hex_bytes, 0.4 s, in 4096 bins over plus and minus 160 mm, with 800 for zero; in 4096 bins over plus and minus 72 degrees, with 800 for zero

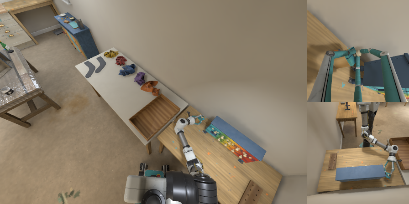R 493 1132 548, 85 36 40, 53 -47 -71, 15, tips 0 -13 199, 12 7 199, -12 7 198. Base. Camera 2042, 0 84 55, 100 0 0

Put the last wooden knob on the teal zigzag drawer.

7E47F5808800800800FFF800800800800800800800800800800800800
